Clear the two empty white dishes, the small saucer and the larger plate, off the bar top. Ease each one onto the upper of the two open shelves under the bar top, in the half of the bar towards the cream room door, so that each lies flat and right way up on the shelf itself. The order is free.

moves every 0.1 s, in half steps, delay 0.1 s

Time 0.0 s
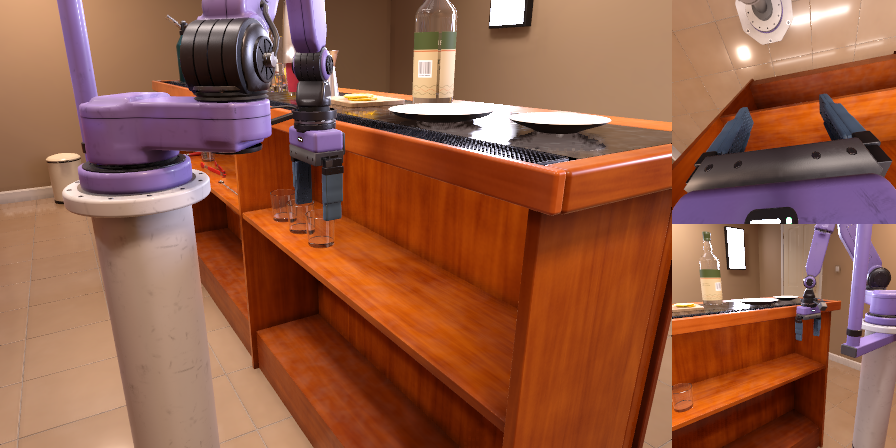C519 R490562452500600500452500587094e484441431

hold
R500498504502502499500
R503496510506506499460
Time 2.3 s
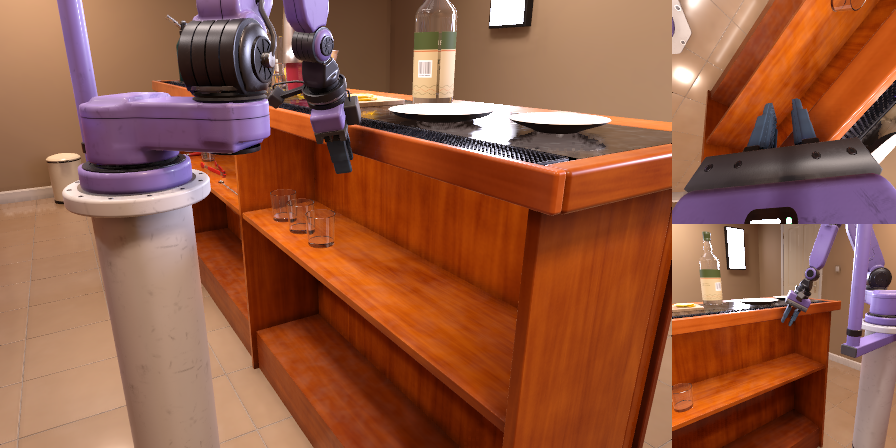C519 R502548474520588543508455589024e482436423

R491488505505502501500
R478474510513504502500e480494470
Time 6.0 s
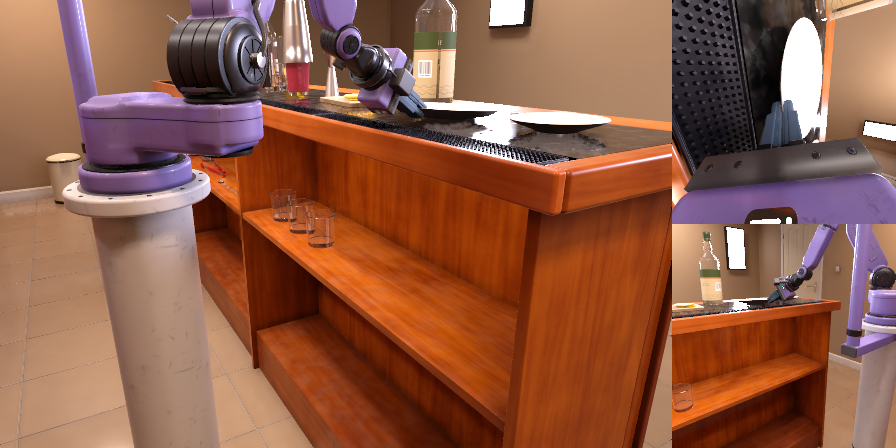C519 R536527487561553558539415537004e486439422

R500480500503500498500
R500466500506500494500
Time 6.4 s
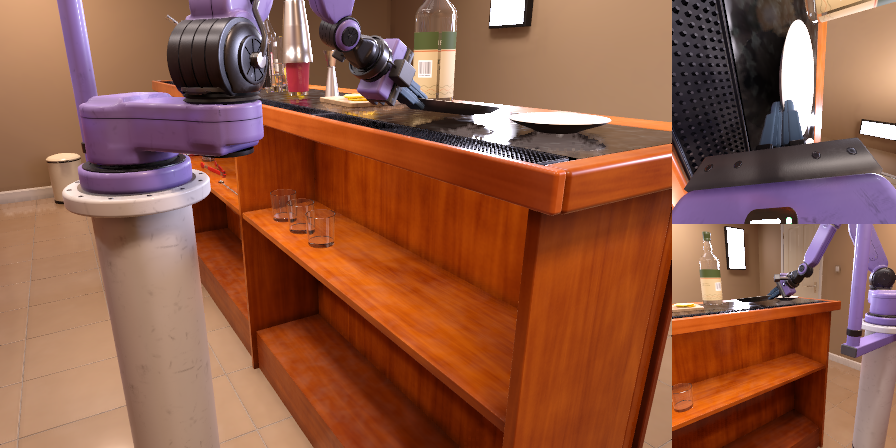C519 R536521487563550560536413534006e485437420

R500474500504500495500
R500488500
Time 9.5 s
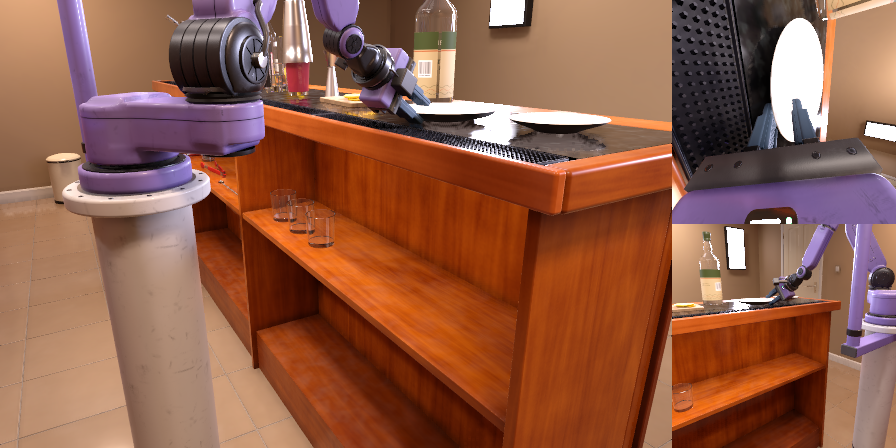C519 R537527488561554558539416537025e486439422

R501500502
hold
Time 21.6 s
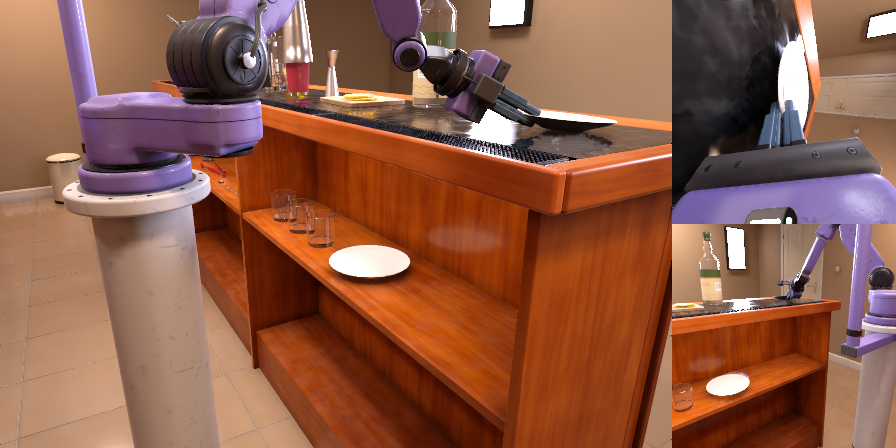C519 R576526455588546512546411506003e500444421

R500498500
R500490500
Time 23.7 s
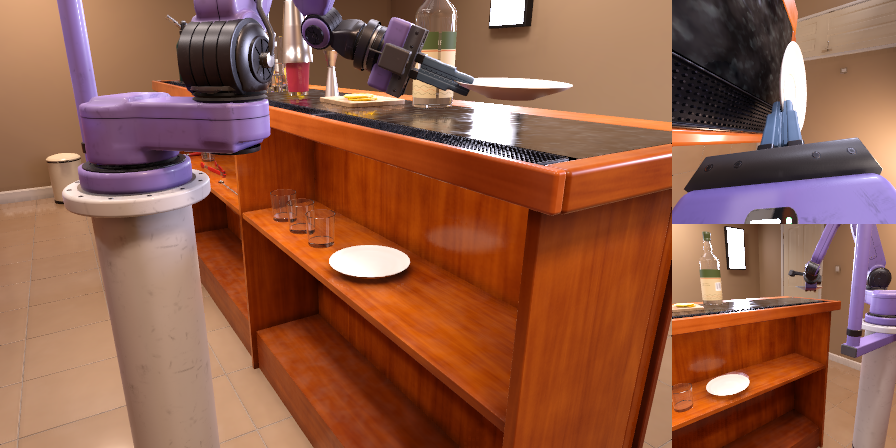C519 R543513432589536472534407488003e481434417

R403508443498536497500e469506511
R404516444498536497500e471510521
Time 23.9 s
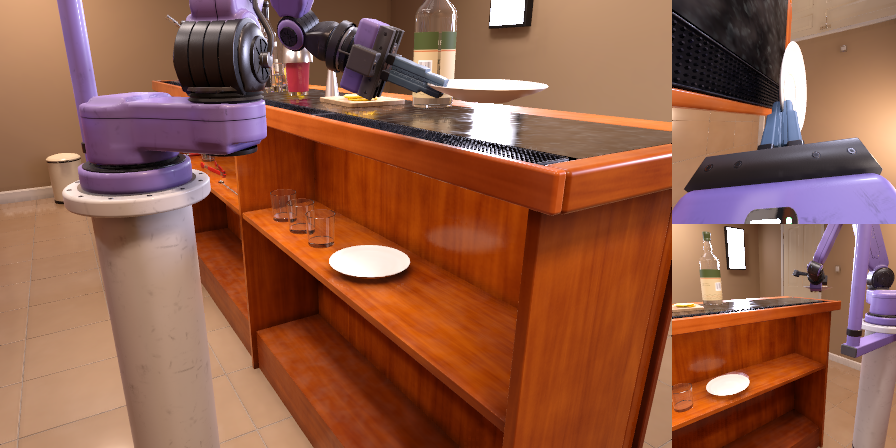C519 R532513426585535461532406484003e477434416

R407528449498534497500e472516536
R411540456498530497500
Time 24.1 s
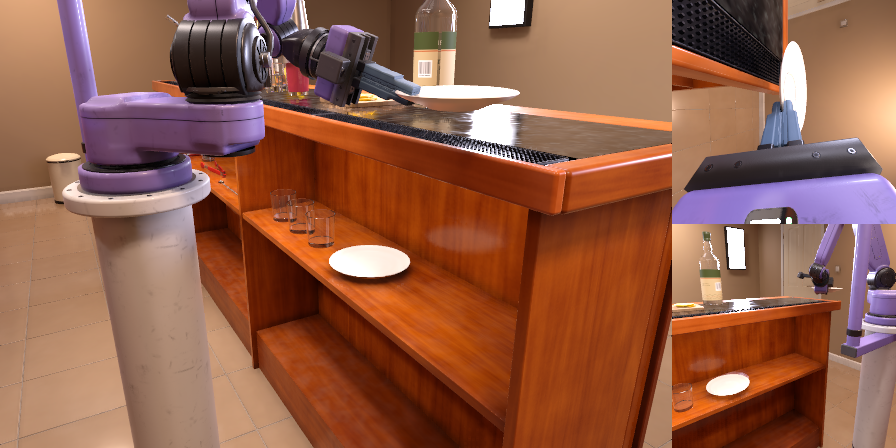C519 R522515420579534450528406481003e474435418

R419558468499524498500
R432574477500520500500
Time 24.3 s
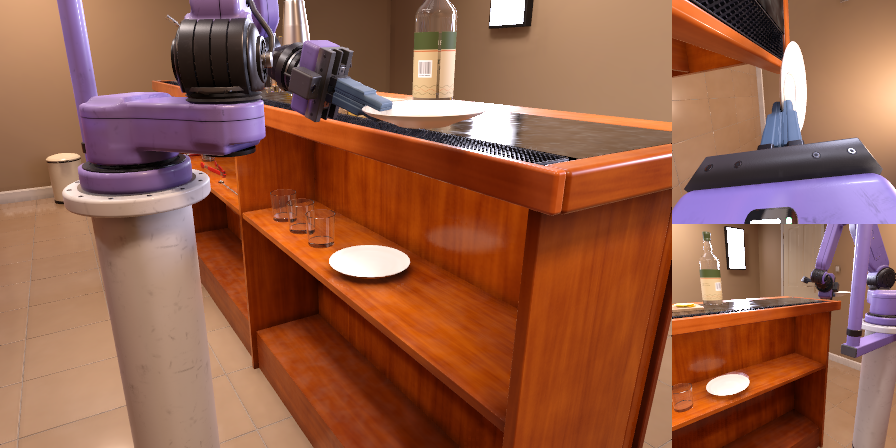C519 R512520416574533442525406478003e471437424

R448588490501512502500
R466596505
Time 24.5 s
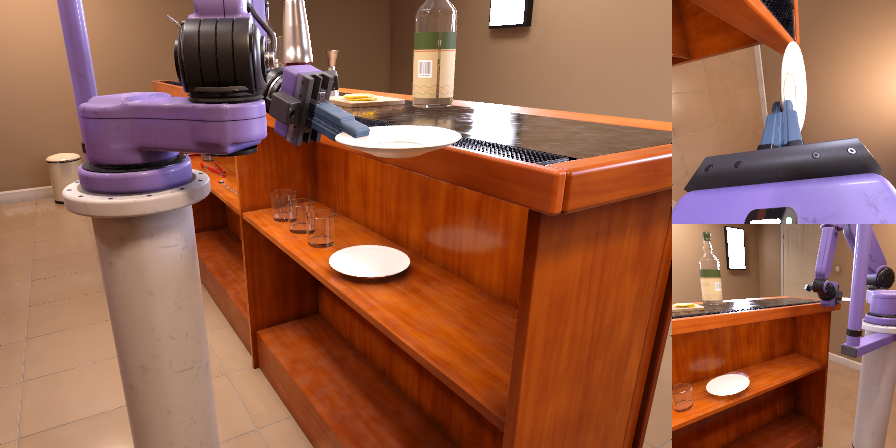C519 R506529414570533437524406477003e468442432

R486600520501498502500
R501600530502490503500
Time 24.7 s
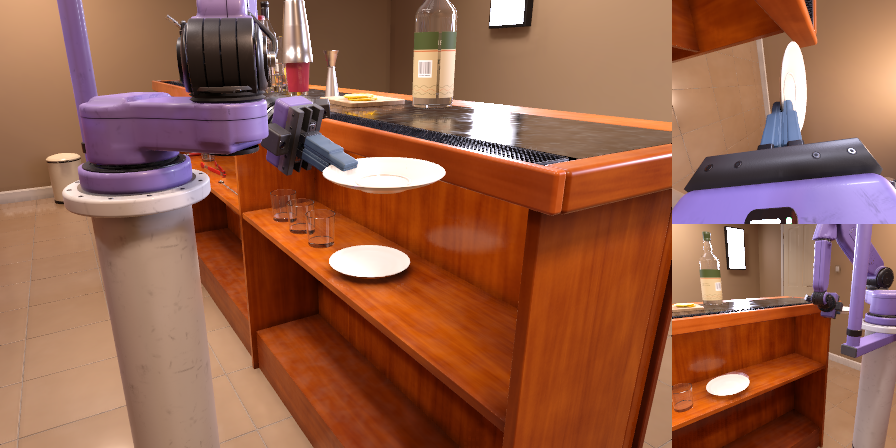C519 R503540415570534437524406477003e464451443

R516596539504484502500
R527592547503482501500e501588566
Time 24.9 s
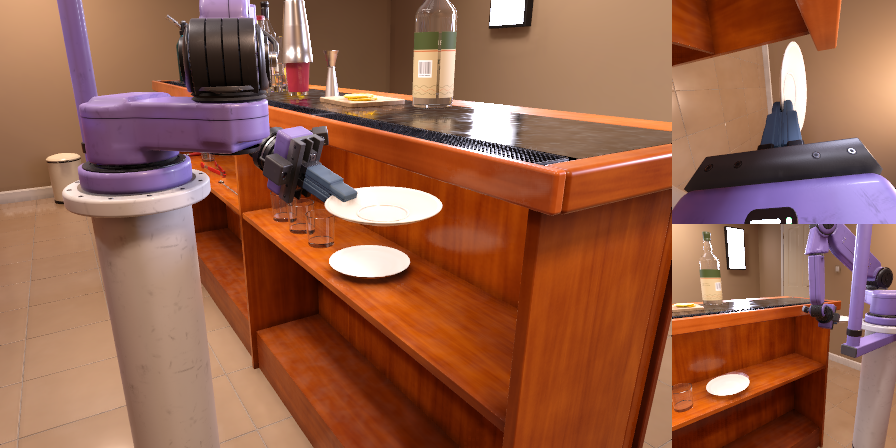C519 R504551419572535441527406477003e462461451

R533588550501480502500
R537586553501476502500
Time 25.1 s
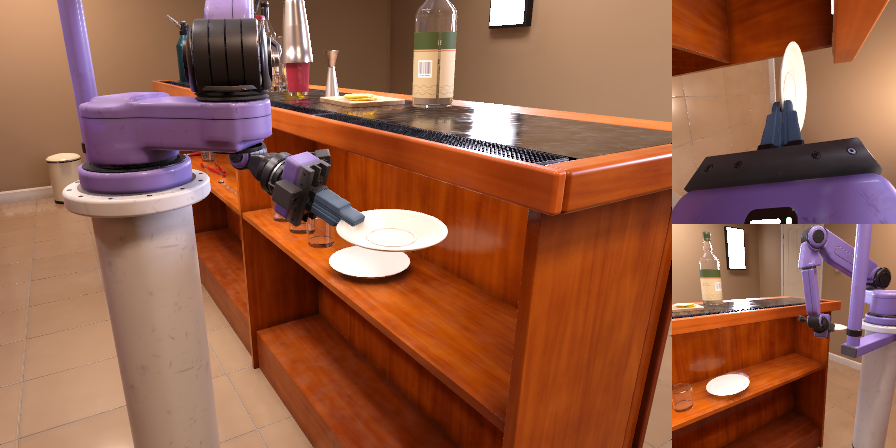C519 R507561424576536446528407478003e463471459

R542582557501474502500
R545580559501474502500
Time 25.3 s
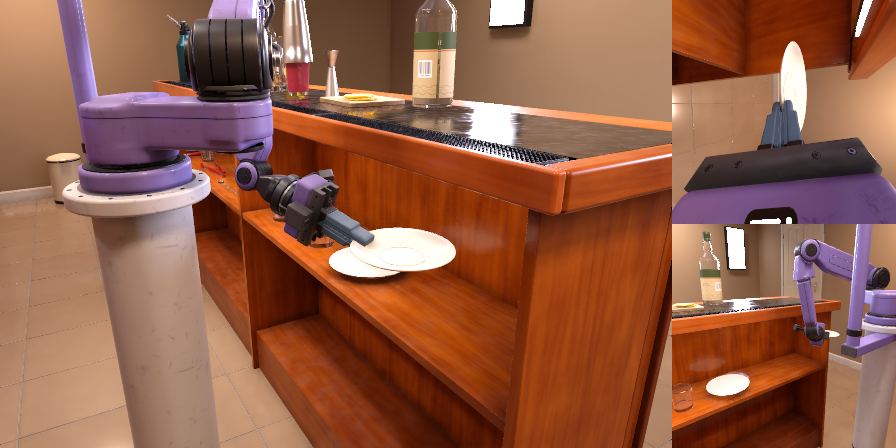C519 R511570430581537453531407481003e464480463

R548578560501474502500
R548576560500474500500
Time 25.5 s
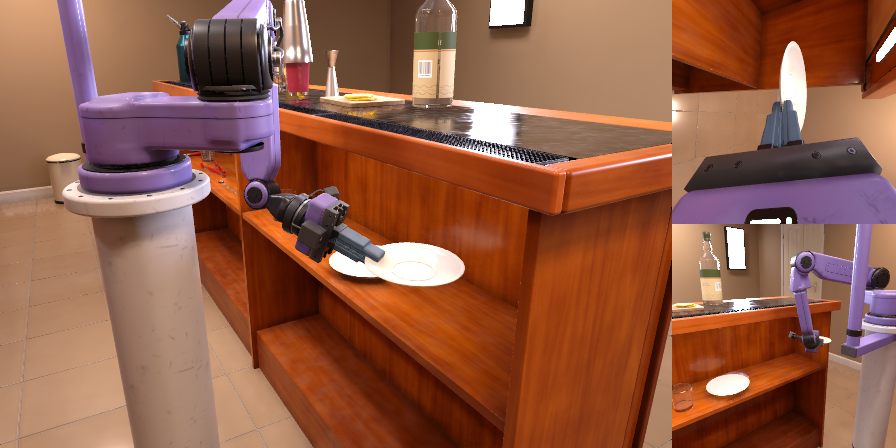C519 R516579437584537462534407484003e467489466

R549574562500474500500
R550572564500472500500
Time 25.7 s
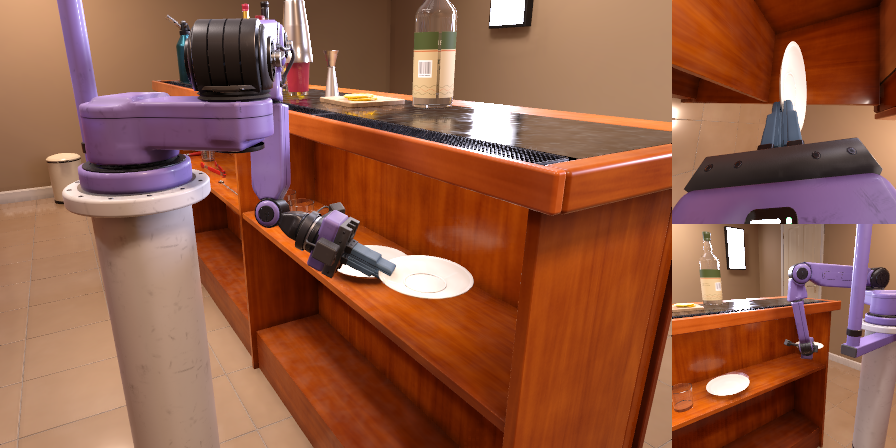C519 R522588443588538470535407487003e471498467

R552572563501472502500
R552572563501472502500
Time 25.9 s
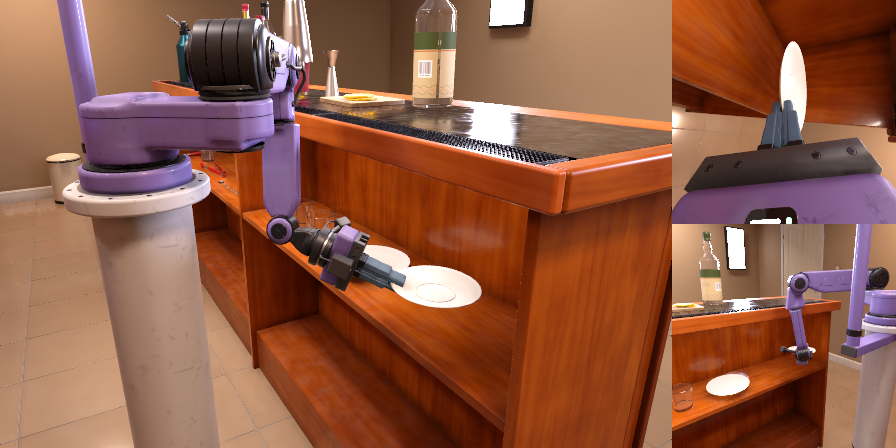C519 R527596450590538479537408491003e475506468

R552572563500472500500e543568478
R548570560500472500500
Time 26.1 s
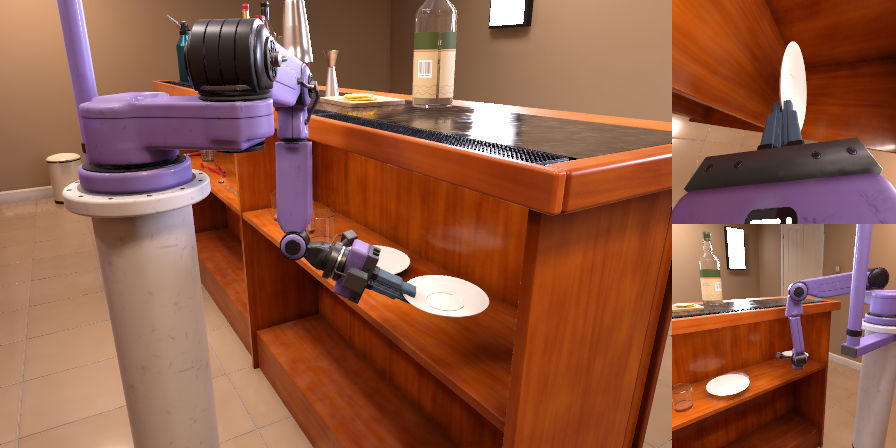C519 R533605457591539489538408494003e480513467

R538560547501478502500
R526552534499484503500
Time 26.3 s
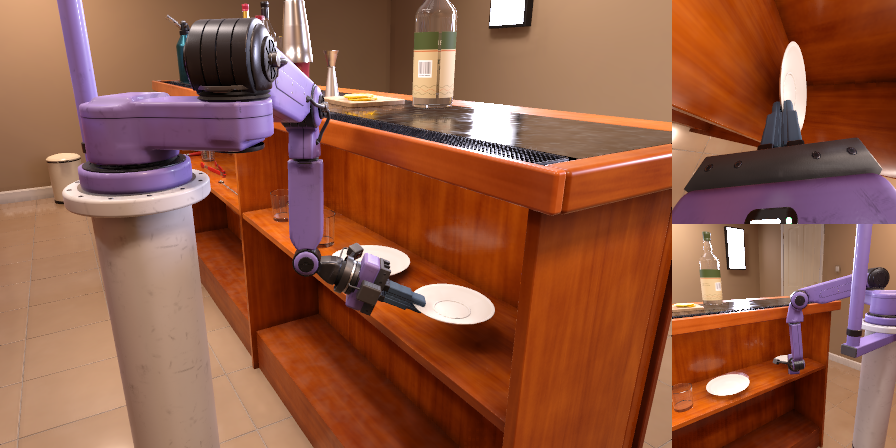C519 R538613463592539498539408498003e484521464

R514538520
R505524509
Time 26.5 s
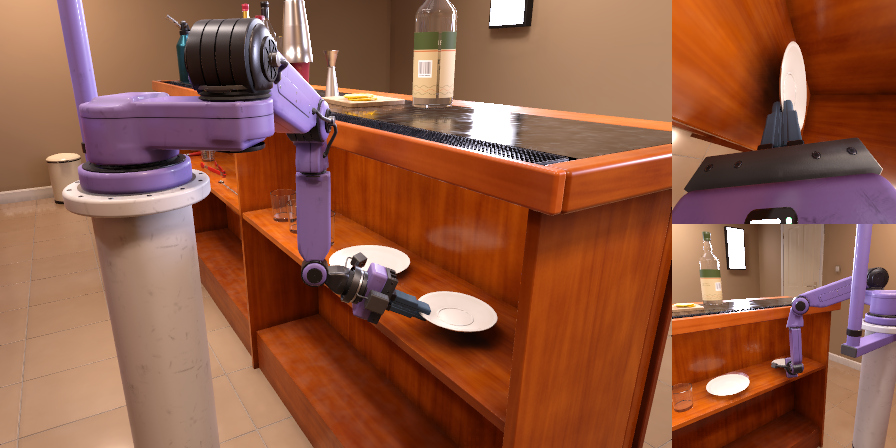C519 R540618465591540502540409501003e487527462

R501514502
R500508500501498502521
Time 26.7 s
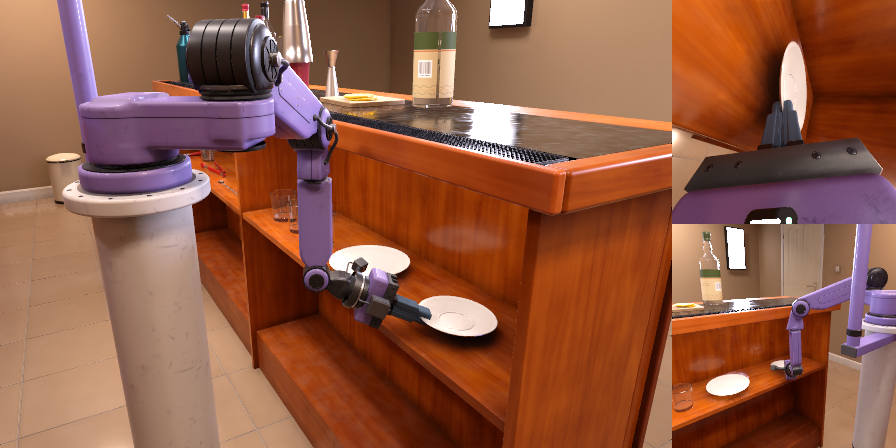C519 R541620466591540502540409501003e488530461

hold
hold
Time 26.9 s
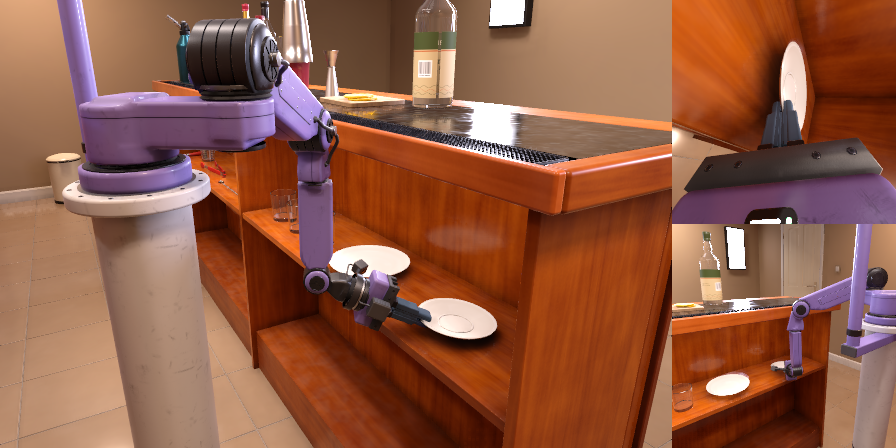C519 R541621466591541503541409501003e488530461

hold
hold
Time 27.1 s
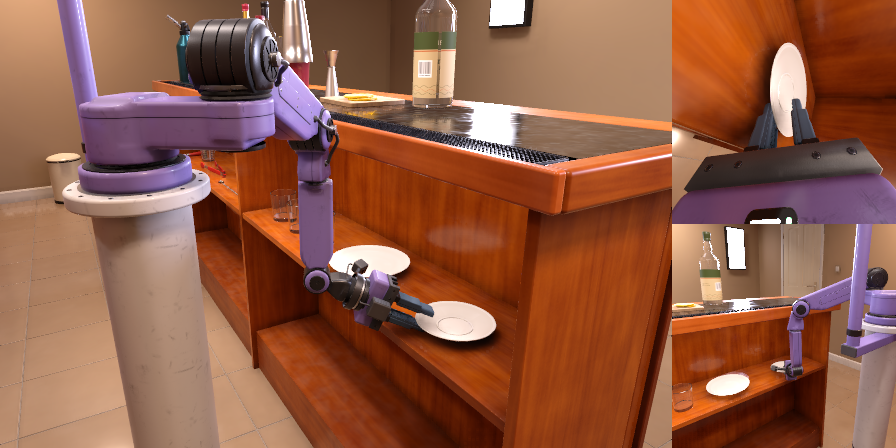C519 R541621466591541503541409501024e488530461

hold
R496500500
R488498500
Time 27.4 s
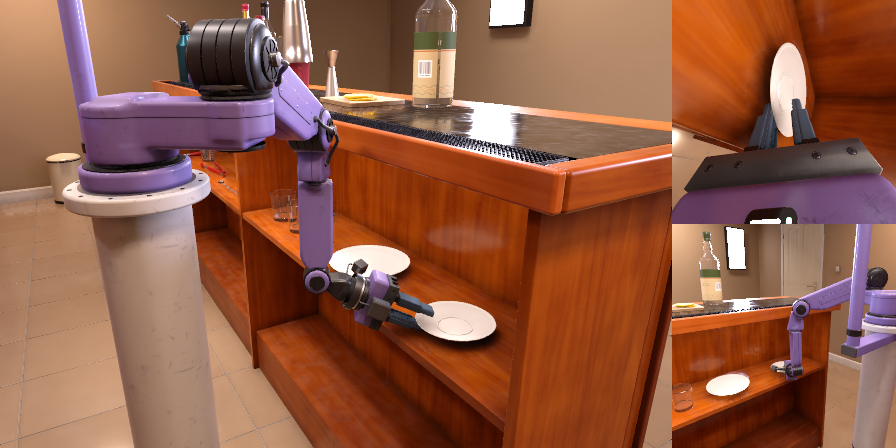C519 R541621466591541503541409501024e488530461

R477494499
R469488499
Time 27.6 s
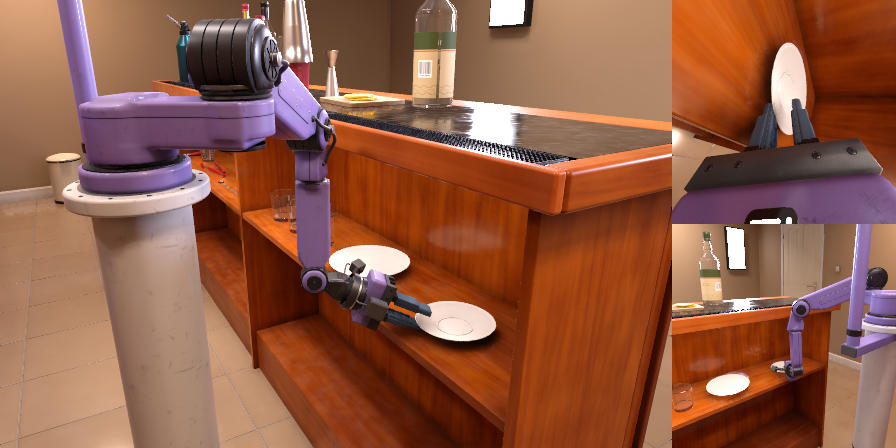C519 R539621466591541503541409501024e487530461

R461476499
R452462497
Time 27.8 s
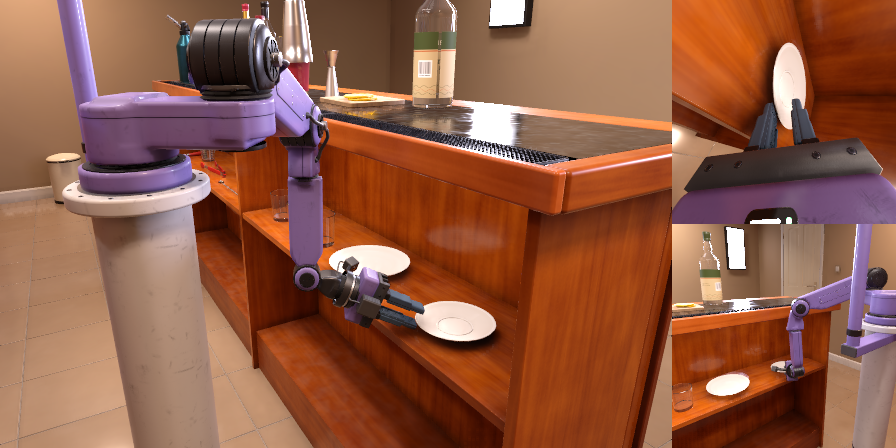C519 R535619466591541503541409501024e484529463

R448448497500502504500
R446442498499502507540
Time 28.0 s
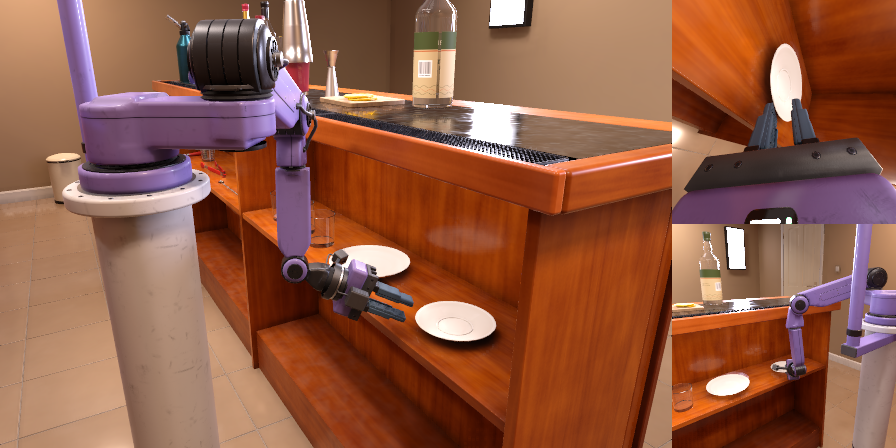C519 R529614466591542503542409501024e479525465

R444440499499500507540
R448446497499500507540e452430504
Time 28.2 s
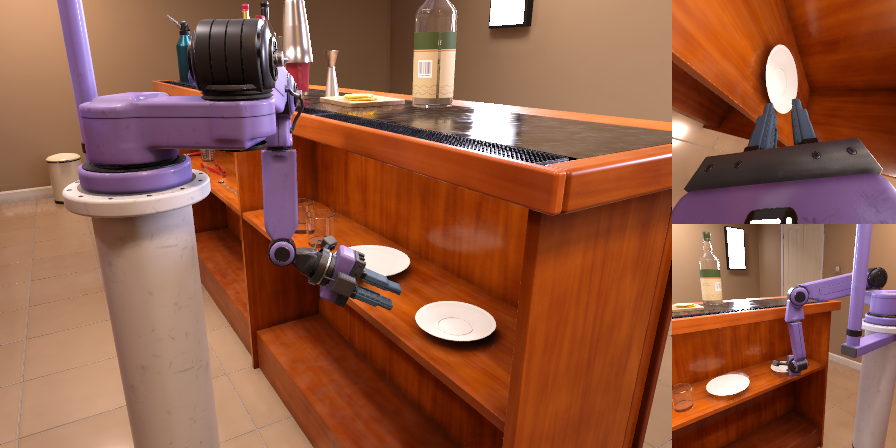C519 R523607466589545503545410500024e474517468

R460460498499502507540
R474474499499502505540
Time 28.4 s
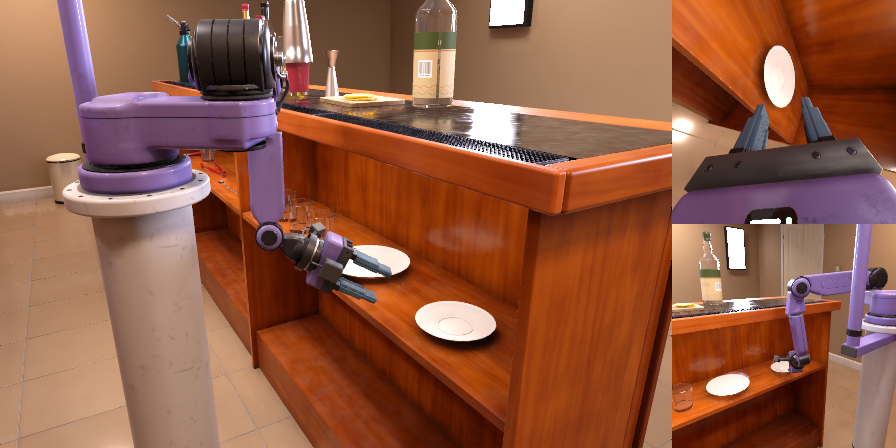C519 R518602465588547503547412501061e468509469

R488486500499500503530
hold
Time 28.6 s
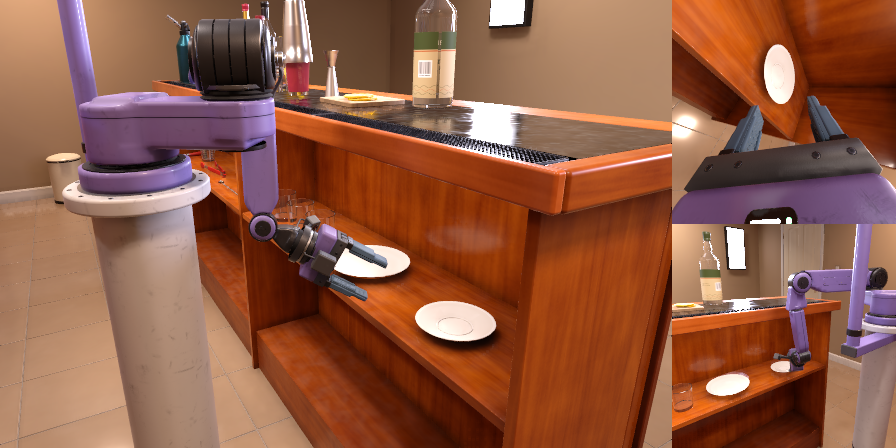C519 R515599465587549502549413501078e465505469

R500500500
hold
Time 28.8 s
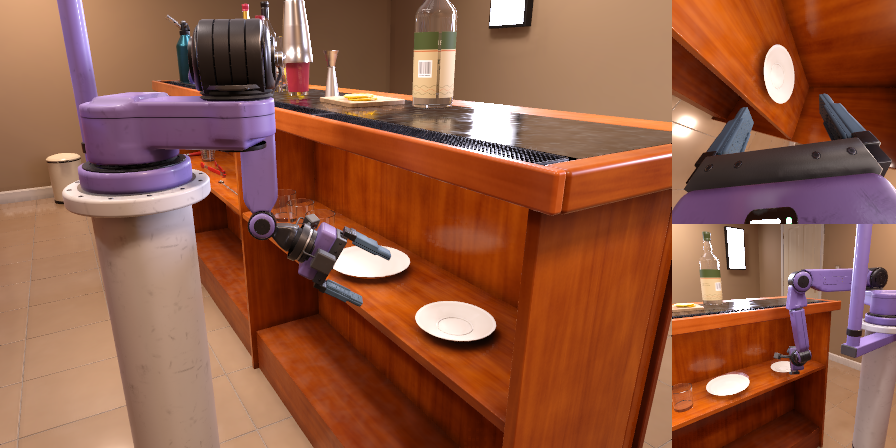C519 R515599465587549503549413501094e465504469

hold
hold
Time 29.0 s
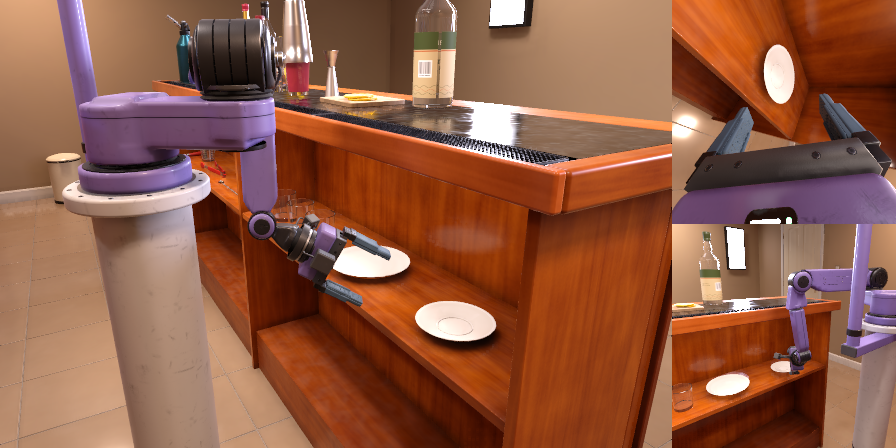C519 R515599465587549503549413501094e465504469

hold
hold
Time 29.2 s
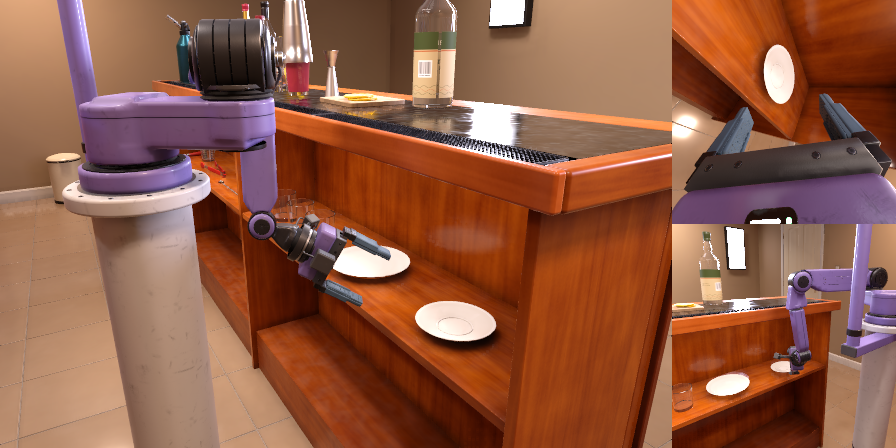C519 R515599465587549503549413501094e465504469

hold
hold
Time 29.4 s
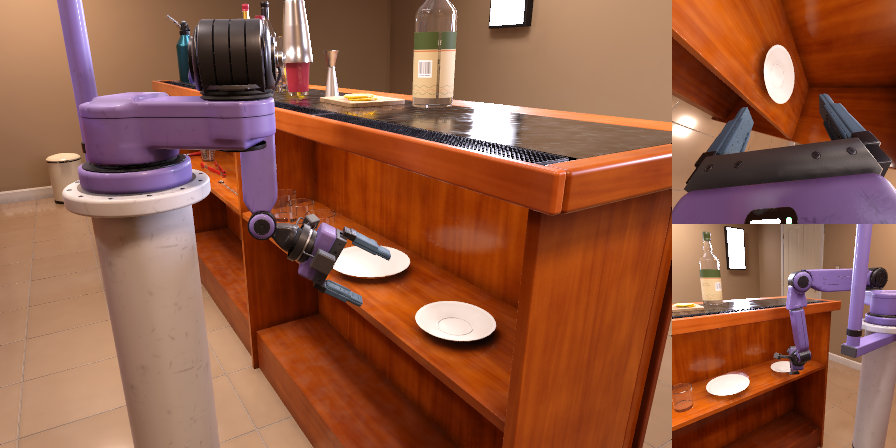C519 R515599465587549503549413501094e465504469

done
